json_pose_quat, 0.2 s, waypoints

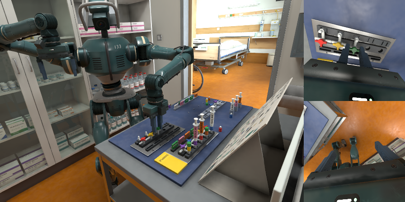R 361 -208 312, 0 0 -100, 0 -100 0, 110. L 519 165 62, 0 0 -100, -54 84 0, 27. Base. Camera 1189 12 465, -91 19 -37, 23 97 -7
{"right": {"position": [0.361, -0.208, 0.312], "rotation": [0.000, -1.000, 0.000, 0.000], "gripper": 0.110}, "left": {"position": [0.519, 0.165, 0.062], "rotation": [0.002, 0.280, -0.960, 0.000], "gripper": 0.027}, "base": [0.000, 0.000, 0.000]}

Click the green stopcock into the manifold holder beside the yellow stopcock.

{"left": {"position": [0.519, 0.165, 0.040], "rotation": [0.001, 0.276, -0.961, 0.001], "gripper": 0.001}, "base": [0.001, 0.000, -0.001]}
